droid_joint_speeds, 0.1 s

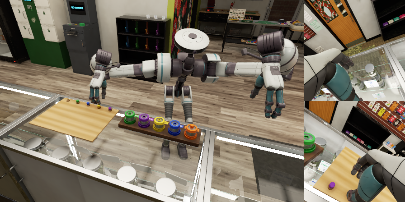R joints 1 77 70 122 74 -94 34, 530 -594 90, 4 -1 -100, 94 -33 4, 46, tips 22 25 153, 33 91 154, 9 91 154. L joints 146 39 -73 87 76 -95 46, 832 173 264, 0 0 -100, -100 0 0, 119, tips 21 14 152, 30 -130 154, 6 -130 154. Torso joints 283. Base. Camera 1462 -301 678, -84 2 -54, 1 100 2

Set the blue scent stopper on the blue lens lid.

[0.07, -0.30, 0.12, -0.24, -0.05, -0.06, -0.57, 0.62, 0.000, 0.000, 0.000, 0.000, 0.000, 0.000, 0.000, 0.000, 0.000, 0.00, 0.00, 0.00, 0.00, 0.00, 0.00, 0.00, 0.00, 0.000, 0.000, 0.000, 0.000, 0.000, 0.000, 0.000, 0.000, 0.000, 0.000, 0.000, 0.000, 0.00]
